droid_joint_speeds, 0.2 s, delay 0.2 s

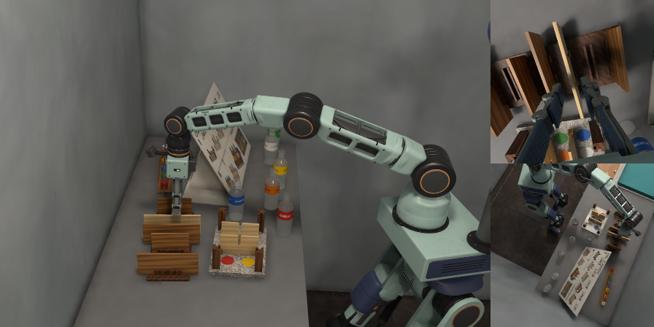R joints 19 65 -18 45 18 69 -22, 656 -297 117, 5 -1 -100, -19 -98 0, 30. Torso joints 380. Base. Camera 805 1112 1110, -21 -83 -51, -97 22 4

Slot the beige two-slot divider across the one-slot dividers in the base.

[0.01, 0.13, 0.02, -0.03, 0.00, -0.10, 0.00, 0.78, 0.000, 0.000, 0.000, 0.00]
